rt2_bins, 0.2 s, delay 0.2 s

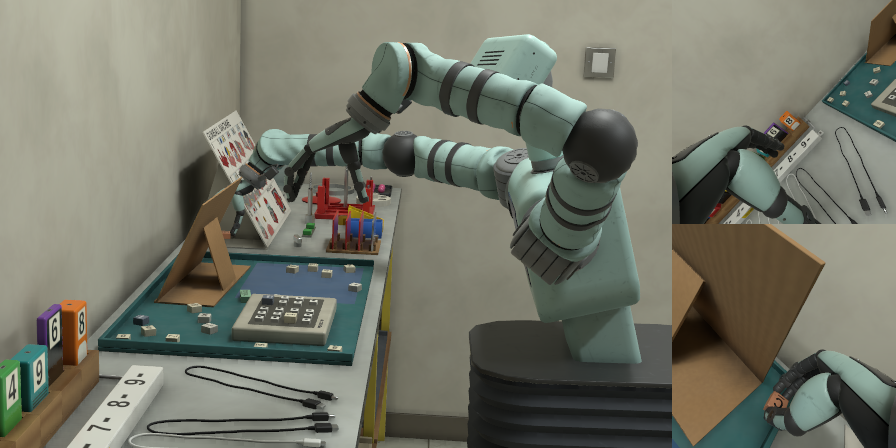R 723 -424 76, -2 21 -98, 99 12 0, 16, tips 13 25 104, 18 54 105, 3 54 105. L 439 348 317, 0 0 -100, -100 0 0, 81, tips 13 10 103, 18 -89 104, 3 -90 105. Base. Camera 303 1880 616, 8 -97 -22, -100 -9 3

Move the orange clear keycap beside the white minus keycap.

0 126 130 163 128 128 128 252 128 128 128 128 128 128 128 128 128 128 128 128 128 128 128 0 128 128 128 128 128 128 128 128 128 128 128 128
